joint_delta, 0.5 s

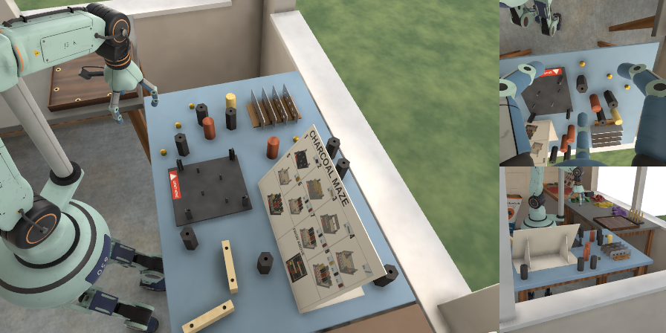R joints -71 -1 107 -4 71 -6, 114 361 269, -9 2 -100, 20 98 1, 106, tips 0 -64 147, 51 30 147, -51 30 147. Torso joints 238. Base. Camera 540 -223 932, -8 54 -84, 99 16 1

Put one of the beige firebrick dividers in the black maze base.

R652414596467471507462t500516500i481489500m519489500
